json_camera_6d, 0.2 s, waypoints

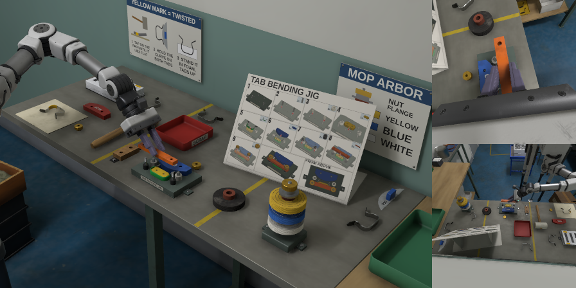R -176 18 1715, 51 86 -4, -67 37 -65, 21. Base. Camera 1816, 2 -86 -52
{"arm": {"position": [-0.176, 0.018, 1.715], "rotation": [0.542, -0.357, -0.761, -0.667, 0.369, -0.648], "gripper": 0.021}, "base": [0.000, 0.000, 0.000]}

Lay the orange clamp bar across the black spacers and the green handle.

{"arm": {"position": [-0.177, 0.030, 1.721], "rotation": [0.541, -0.358, -0.761, -0.667, 0.369, -0.647], "gripper": 0.000}, "base": [0.000, 0.000, 0.000]}
